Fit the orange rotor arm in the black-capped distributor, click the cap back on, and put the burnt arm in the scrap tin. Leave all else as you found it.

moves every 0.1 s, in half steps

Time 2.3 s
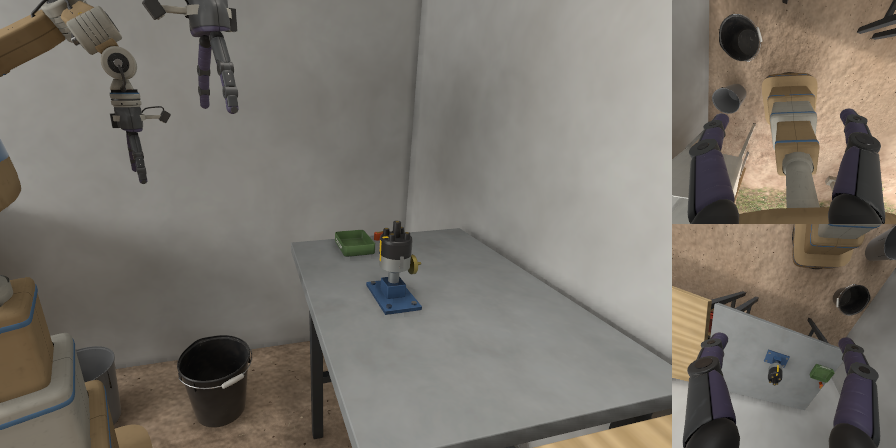C520 R456504408500600500446500584126t500426646i500574647e401439387 L386547471500600500554500416126t500575646i500426647e345460504

R496498500 L496498502
B501500500
B503499498
B507498497
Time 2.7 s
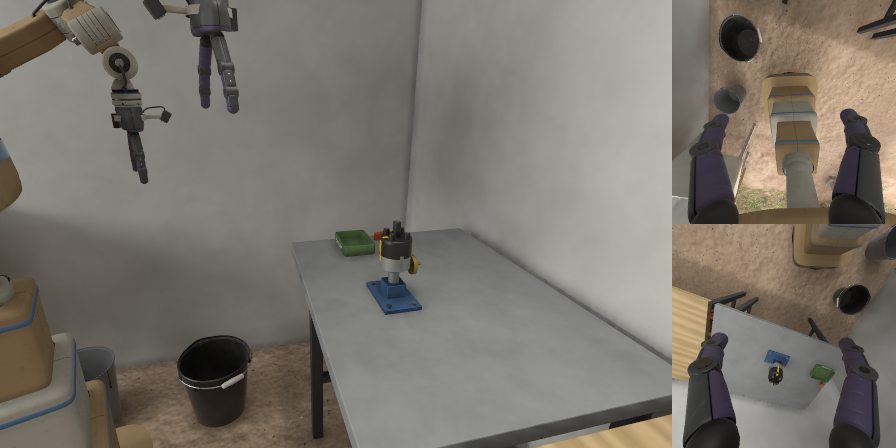C520 R457504408500600500446500584126t500426646i500574647e402439386 L387546472500600500554500416126t500575646i500426647e346460504

L497498499 B511497496
B514496494
B517494492
B520493491
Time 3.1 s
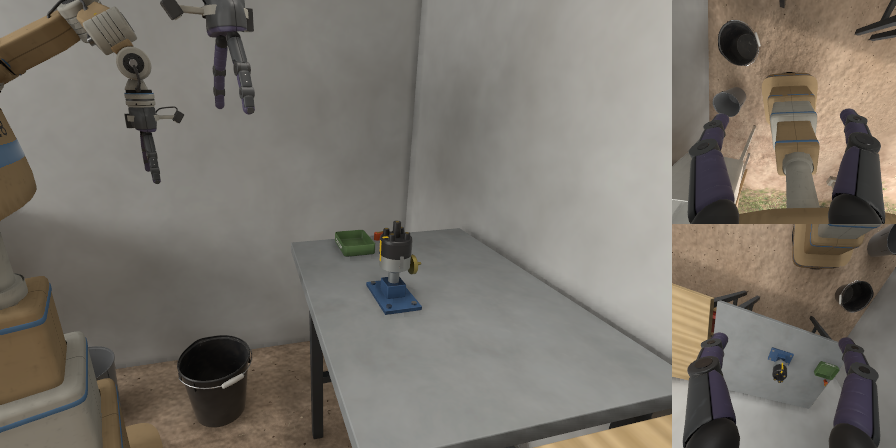C520 R464504407500600500448500585126t500426646i500574647e408439387 L395547472500600500552500415126t500575646i500426647e353460505

B523493489
B526492488
B529491487
L498498501 B532490486
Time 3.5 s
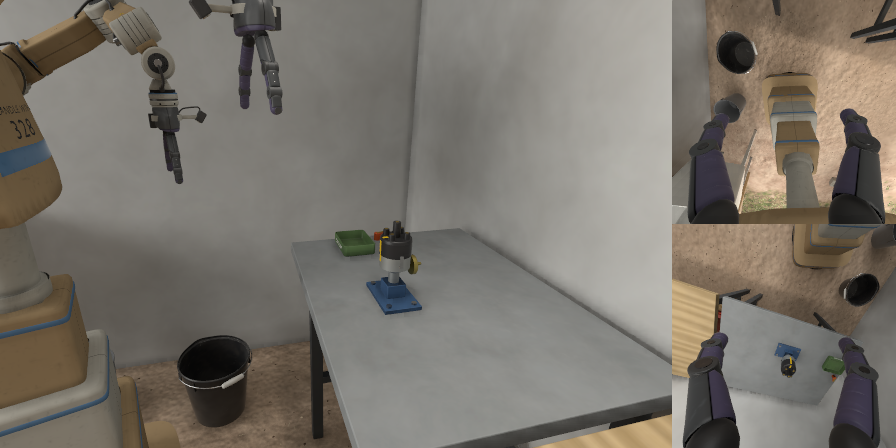C520 R473504405500600500450500587126t500426646i500574647e418439387 L407546472500600500550500413126t500575646i500426647e368460507

B534489485
B536489483
B537488483
B540487482
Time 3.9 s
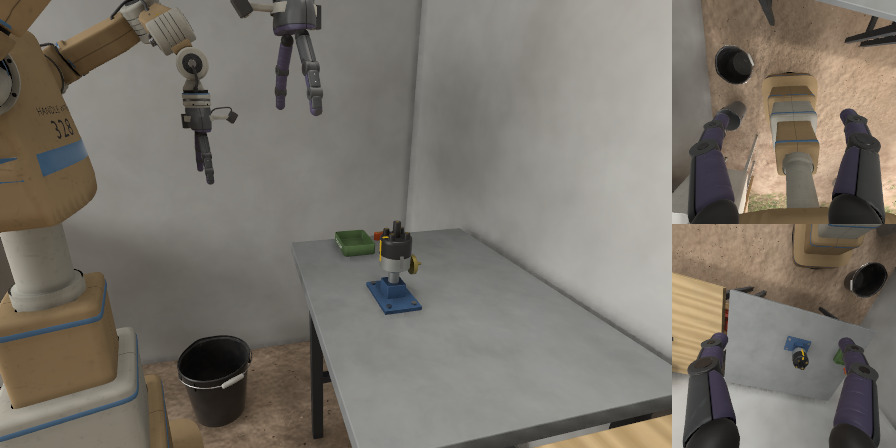C520 R490504401500600500455500589126t500426646i500574647e432439386 L428546472500600500545500411126t500575646i500426647e388460508

B542487481
B543487481
B543486481
B544486480
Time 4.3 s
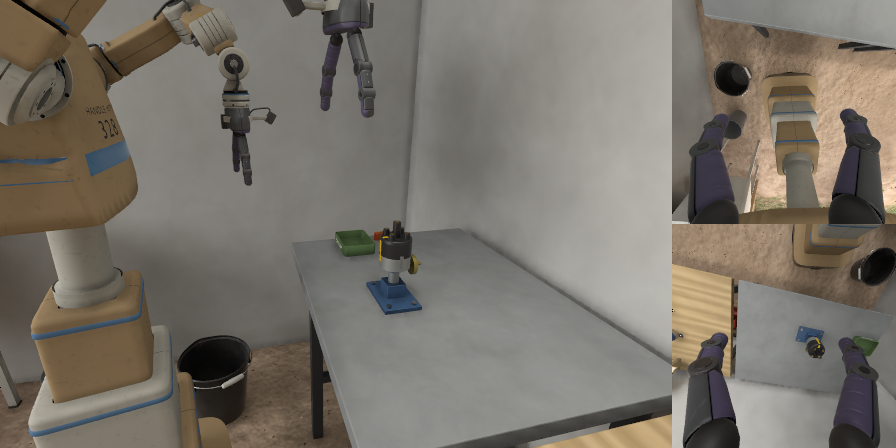C520 R509504396500600500461500592126t500426646i500574647e449439384 L451547471500600500539500408126t500575646i500426647e412460509

B544486480
B544486480
B545485479
B545485479
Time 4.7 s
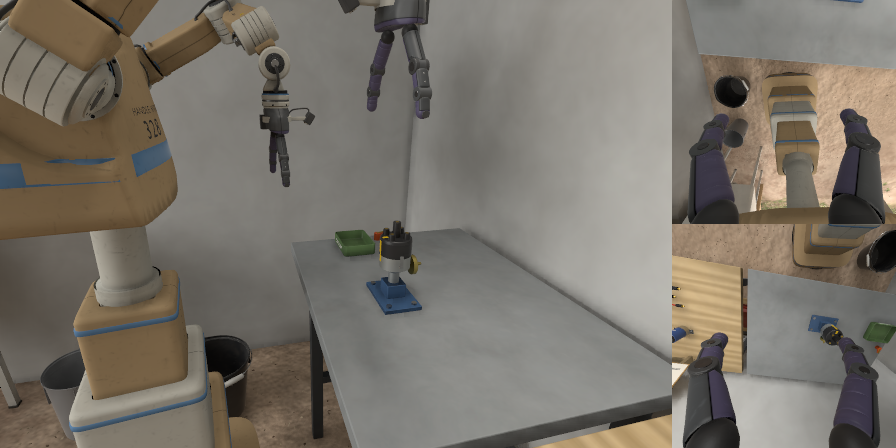C520 R524504391500600500466500594126t500426646i500574647e466439382 L470546468500600500534500406126t500575646i500426647e437460508

B544486480
B543487481
B542487482
B540487482
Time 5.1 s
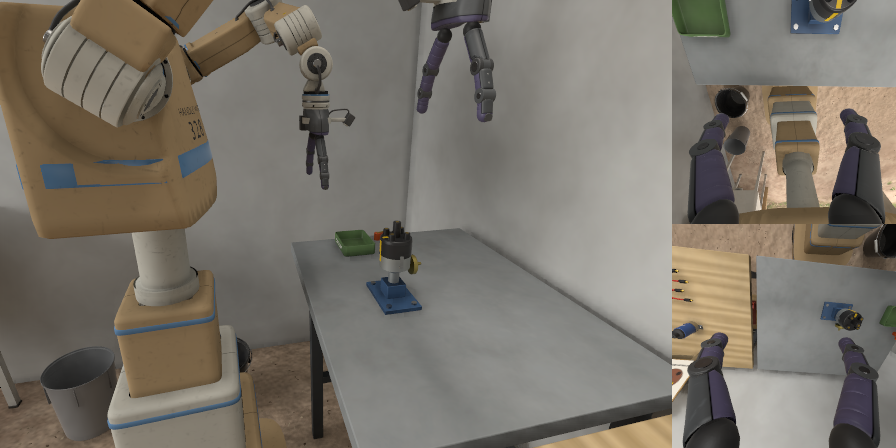C520 R543504383500600500472500596126t500426646i500574647e483439378 L495547463500600500528500404126t500575646i500426647e461460506

B538488482
B536489484
B535489485
B531490486
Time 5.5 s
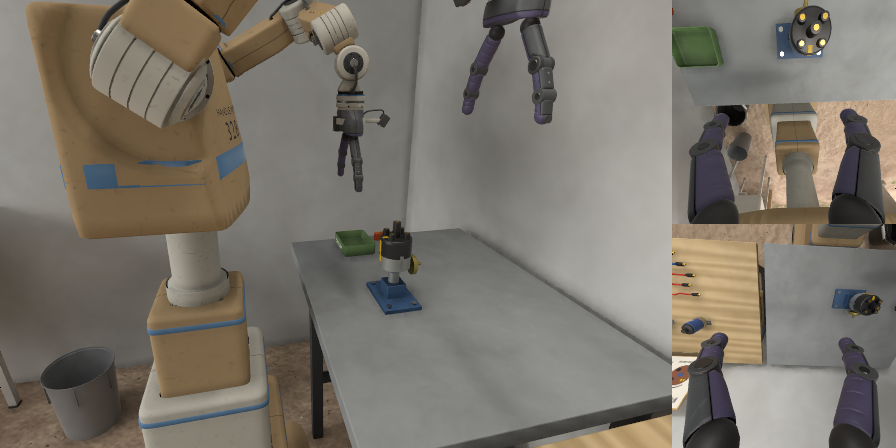C520 R557504376500600500477500597126t500426646i500574647e497439374 L513547459500600500523500403126t500575646i500426647e482460503

B529491487
B526492488
B523492489
B520493491
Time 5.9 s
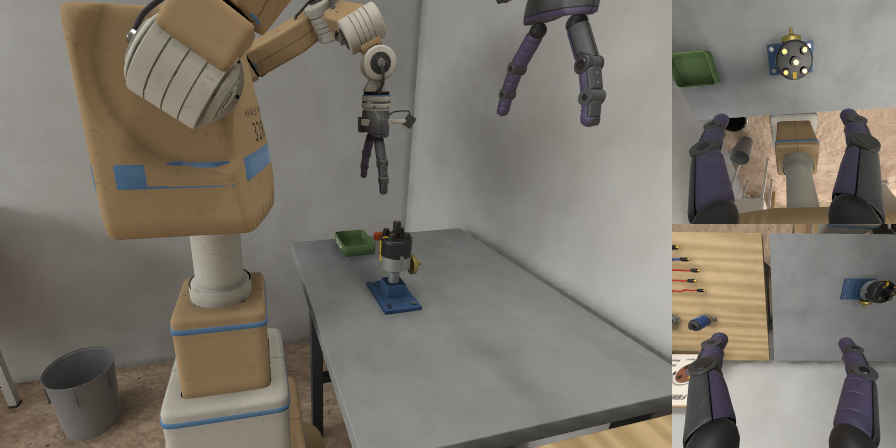C520 R567504371500600500480500598126t500426646i500574647e507439371 L525547455500600500520500402126t500575646i500426647e497460500

B518495492
B515496493
B511497495
B507498497
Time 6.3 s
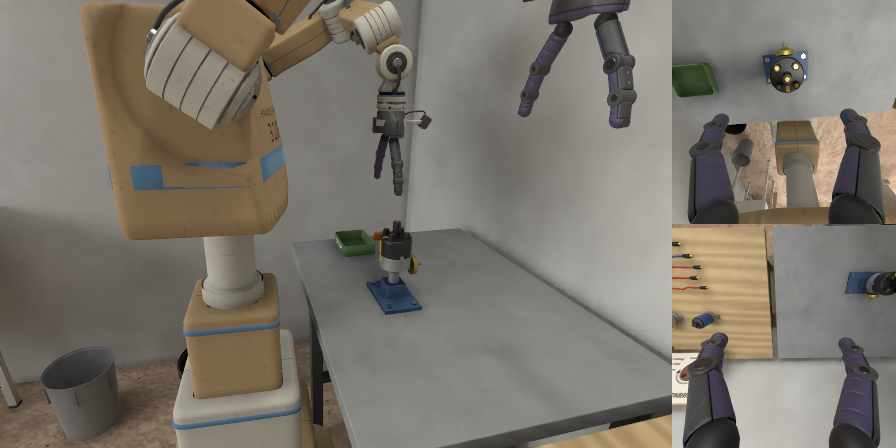C520 R572504368500600500482500598126t500426646i500574647e512439369 L531547453500600500518500402126t500575646i500426647e505460499

hold
hold
L497500503500498500500t500499500i500501500
L510514502500488500500t500488500i500512500
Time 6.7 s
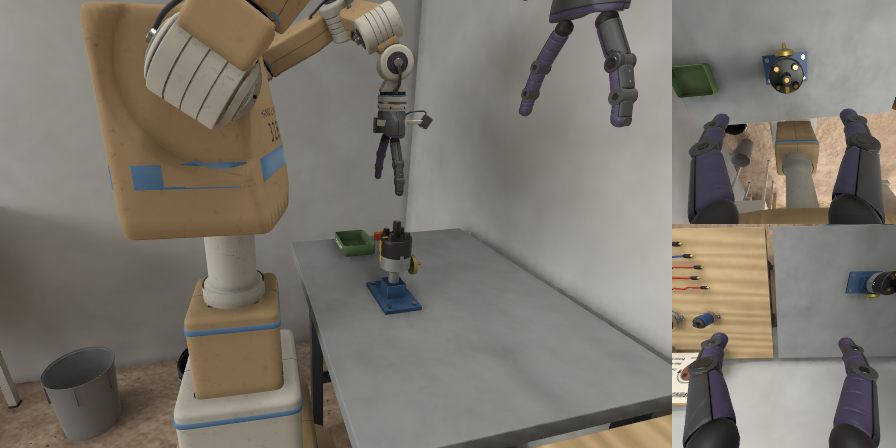C520 R572504368500600500482500598126t500426646i500574647e513439369 L532547453500600500520500402126t500574646i500427647e506460498

L520532500500476500500
L526560500499470498500t500489500i500511500
L525586502499470498500t500493500i500510500
L516596502499480498500t500494500i500510500
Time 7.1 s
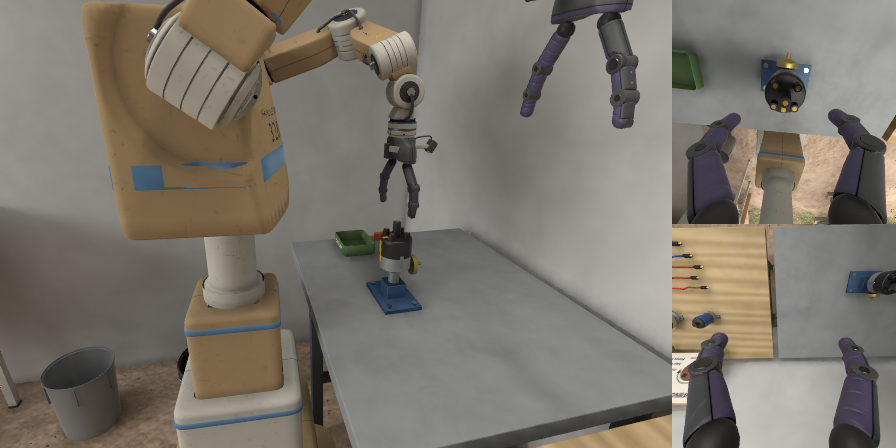C520 R572504368500600500482500598126t500426646i500574647e513439369 L538562453499600500540501408100t500559647i500442647e510469496

L504588500499490498500t500495500i500504500
L498574501t500494500i500504500
L496560502t500501500i500506500
L496542502t500490501i500523499
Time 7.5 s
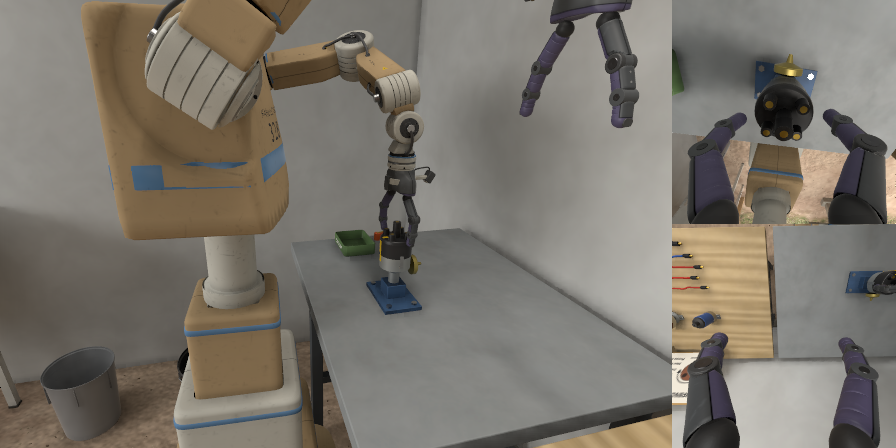C520 R572504368500600500482500598126t500426646i500574647e513439369 L538578453499600500542500409089t500555647i500449647e514481494

L496528502t500498500i500501500
L496514502t500489500i500511500
Lt500503499i500489500
Li500492499
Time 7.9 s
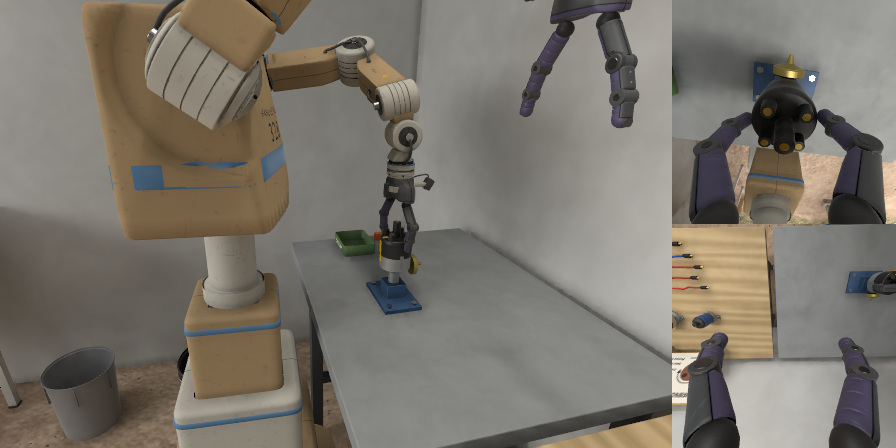C520 R572504368500600500482500598126t500426646i500574647e513439369 L538581453500600500542500409074t500547647i500456647e514484494

Li500490499
Li500496499
Li500499500
L497496503
Li500501500
hold
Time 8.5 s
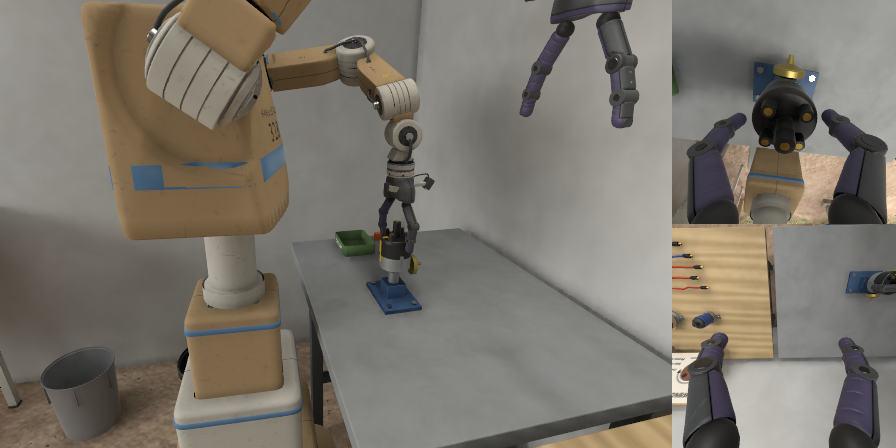C520 R572504368500600500482500598126t500426646i500574647e513439369 L538581453500600500542500409088t500553646i500447647e514484494

L496496502
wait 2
Lt500488500i500512500
hold
Li500512500
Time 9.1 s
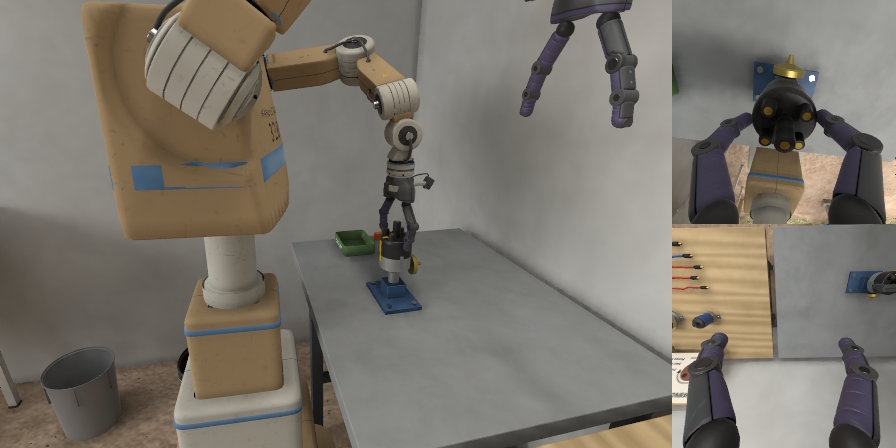C520 R572504368500600500482500598126t500426646i500574647e513439369 L538580453500600500542500409071t500544646i500457646e514484494

Lt500506500i500501500
Lt500493499i500517498
Lt500479497i500535492
Lt500469494i500546485
hold
Lt500465491i500549481
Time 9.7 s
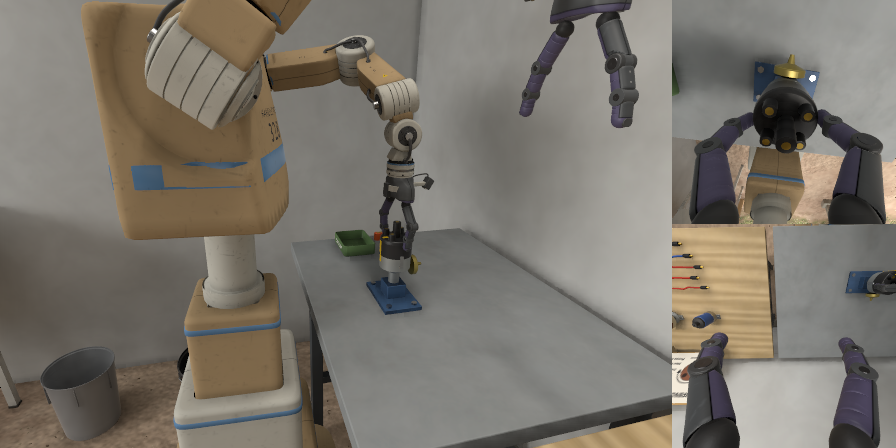C520 R572504368500600500482500598126t500426646i500574647e513439369 L538581453500600500542500409066t500543646i500460646e514484494

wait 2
Li500549482
L496492502
L496482502
L496470502
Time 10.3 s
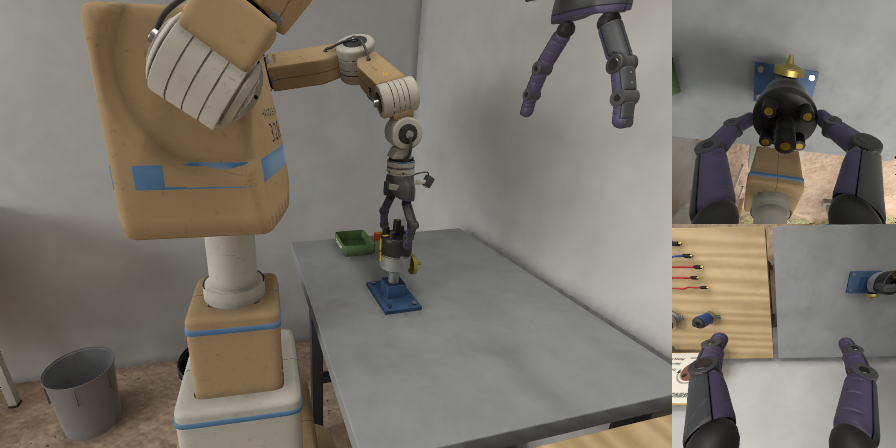C520 R572504368500600500482500598126t500426646i500574647e513439369 L538579453500600500542500409066t500543646i500460646e514483494

L496462502
L500454511
L506442528
L514450553
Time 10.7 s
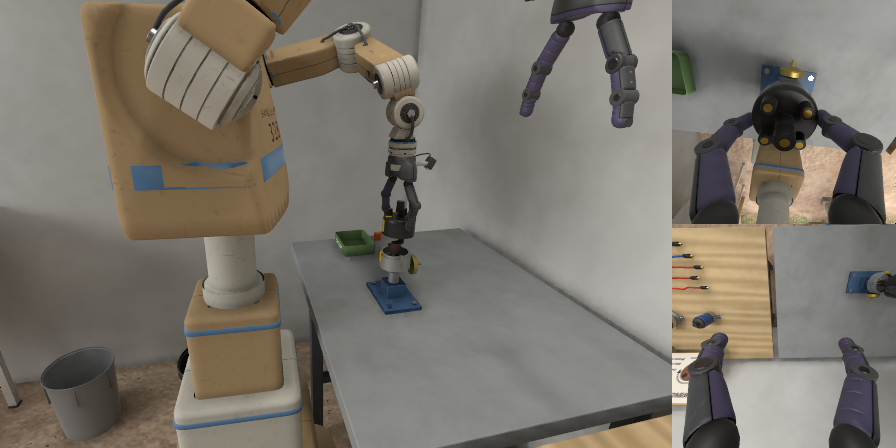C520 R572504368500600500482500598126t500426646i500574647e513439369 L540568457500600500542500409066t500543646i500460646e513476498

L522472586
L529492607
L532502615
L529524603
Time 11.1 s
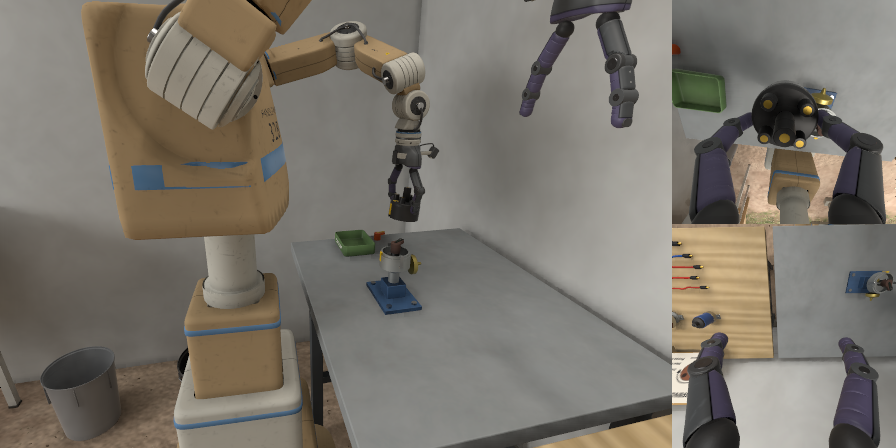C520 R572504368500600500482500598126t500426646i500574647e513439369 L547568479500600499542500409066t500543646i500460646e510474512

L523556584
L517586560
L509602531
L501612513501500497500
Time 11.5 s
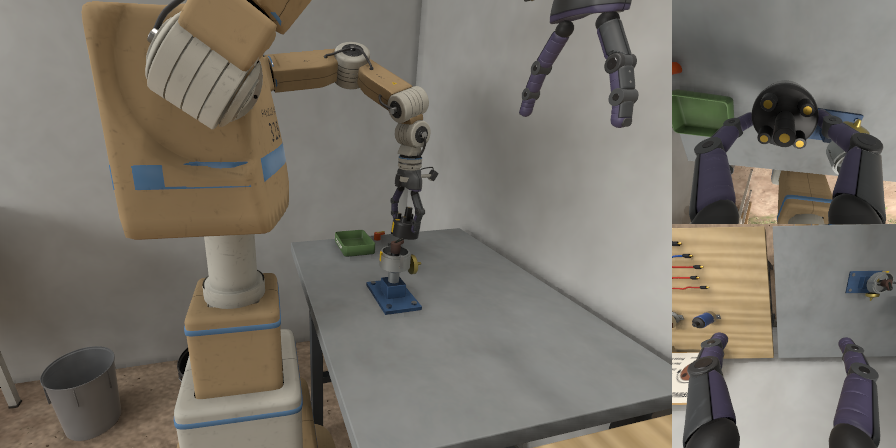C520 R572504368500600500482500598126t500426646i500574647e513439369 L550584490499600500542500409066t500543646i500460646e512485517

L497612503
L497592499
L497568497
L497548497e497548488
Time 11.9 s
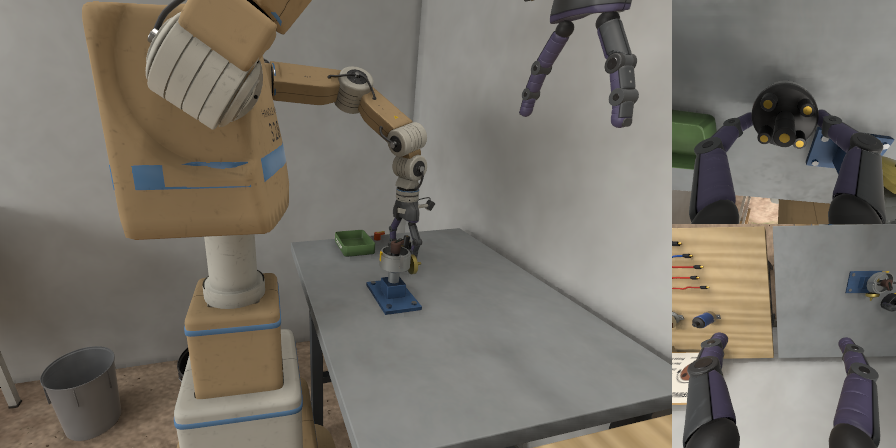C520 R572504368500600500482500598126t500426646i500574647e513439369 L550606490499600500542500409066t500543646i500460646e513500513

L496530500e498540494
L496518500
hold
hold
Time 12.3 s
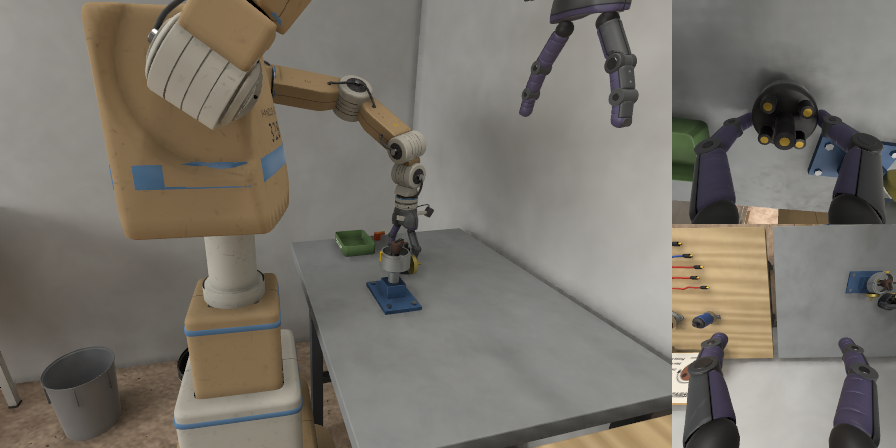C520 R572504368500600500482500598126t500426646i500574647e513439369 L550610490500600500542500409066t500543646i500460646e513505513

hold
hold
L497498499
hold
hold
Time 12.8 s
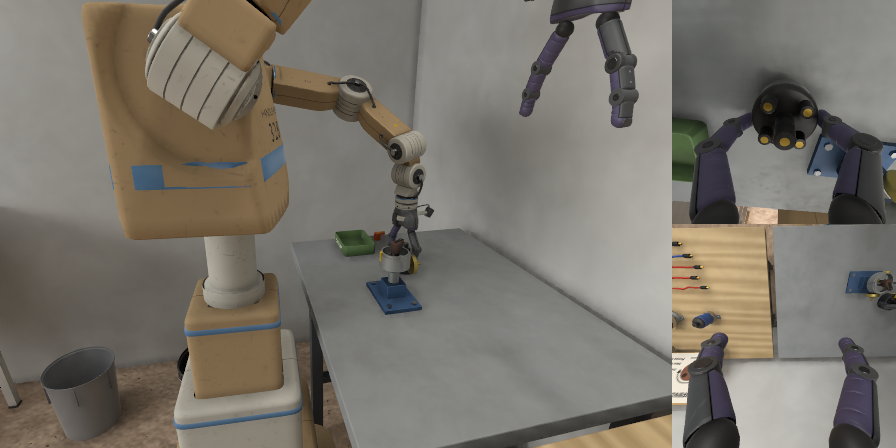C520 R572504368500600500482500598126t500426646i500574647e513439369 L550610490500600500542500409066t500543646i500460646e513505512

hold
L497498499t500483498i500527495
Lt500501500i500501500
Lt500502500i500498500
Lt500504500i500496500
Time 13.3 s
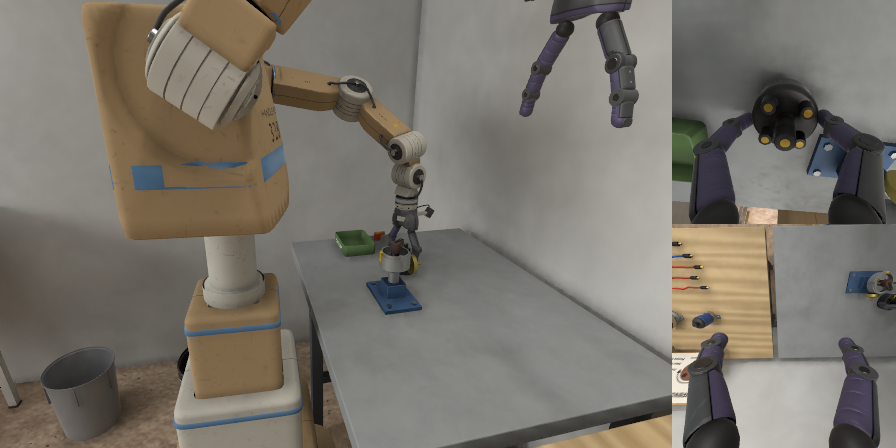C520 R572504368500600500482500598126t500426646i500574647e513439369 L550610490500600500542500409071t500546646i500458646e513506512

Lt500509500i500489500
Lt500510500i500488500
Lt500505500i500492500
Li500498500
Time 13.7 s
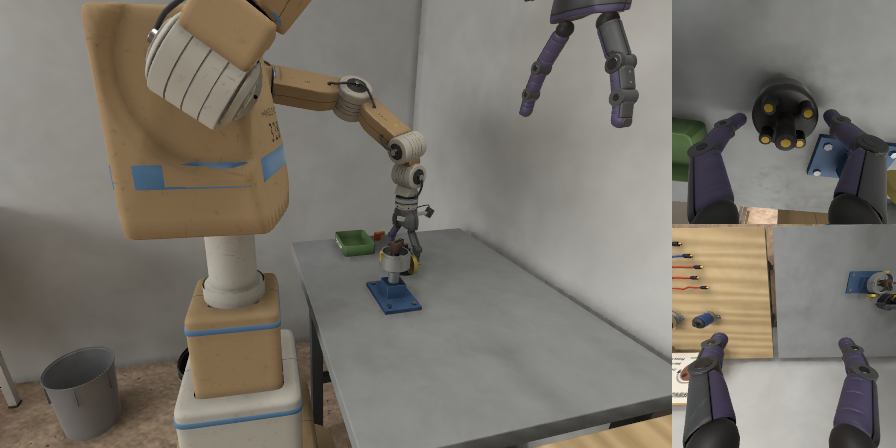C520 R572504368500600500482500598126t500426646i500574647e513439369 L550610490500600500542500409088t500553646i500448647e513506512

Lt500498500
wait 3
L496486502
L496466502500498500500
L496438500500496500500
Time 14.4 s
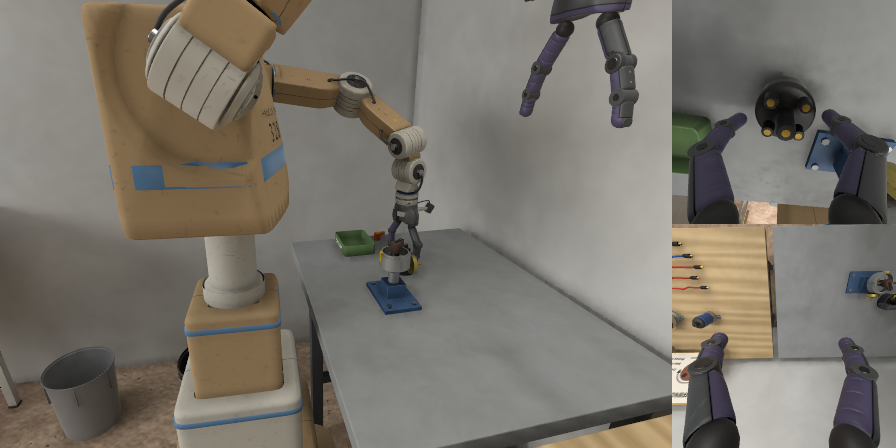C520 R572504368500600500482500598126t500426646i500574647e513439369 L550607490500600500542500409088t500553646i500448647e513503514

L496410500500494500500
L497390499500492500500
L497380497501490502500
L489386479501488502500
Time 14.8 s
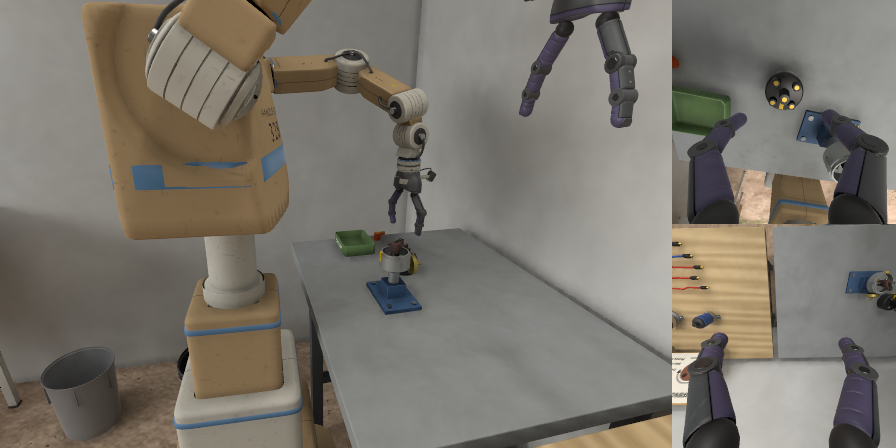C520 R572504368500600500482500598126t500426646i500574647e513439369 L550582489501600500549500413088t500553646i500448647e511488519

L480404448499484503500
L472434420499480503500
L465466398501480502500
L461490388501480502500e514494422
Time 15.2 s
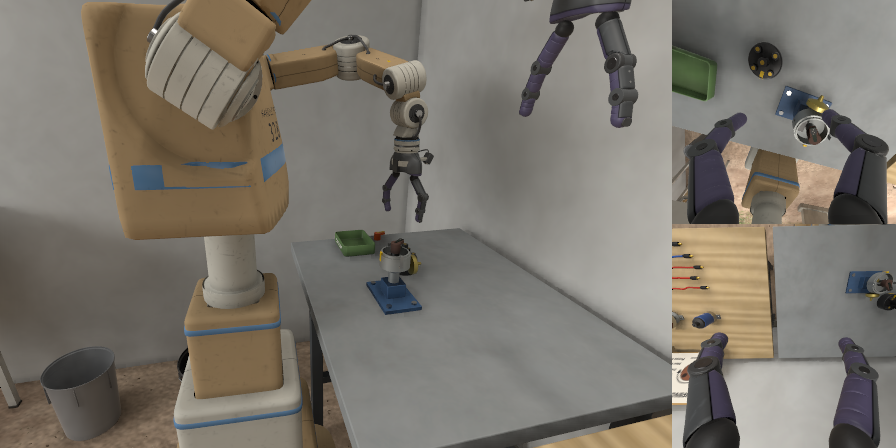C520 R572504368500600500482500598126t500426646i500574647e513439369 L545571474501600500559499419088t500553646i500448647e512481512

L461498388500480500500e510492417
L468506409500484500500e507502430
L476514439498490501500
L487514469498494501500
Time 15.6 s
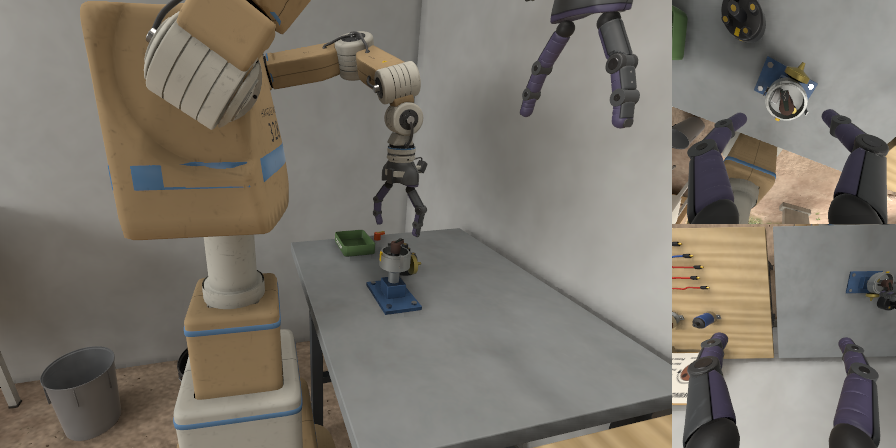C520 R572504368500600500482500598126t500426646i500574647e513439369 L539573454501600501568500427088t500553646i500448647e514481497

L493508490
hold
hold
hold
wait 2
